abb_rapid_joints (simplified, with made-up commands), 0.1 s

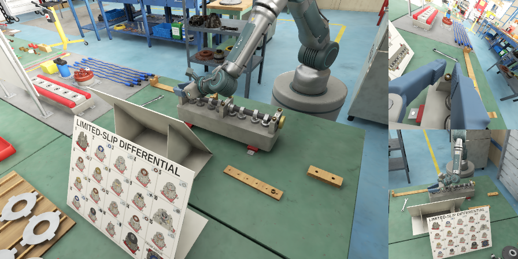R joints 22 36 102 -82 66 -51, 498 -431 158, -17 -90 -39, -98 15 10, 17. Torso joints 83. Base. Camera 1151 114 633, -61 -46 -64, -56 83 -7
MoveAbsJ [22.0,36.3,102.4,-82.3,65.8,-51.2], v10, fine, tool0;
g_MoveTo 16.7;
Set_torso [82.6];
Set_base [0.0,0.0,0.0];

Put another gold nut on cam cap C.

MoveAbsJ [21.9,34.9,102.3,-81.6,66.1,-52.7], v60, fine, tool0;
Set_base [0.0,0.1,0.0];
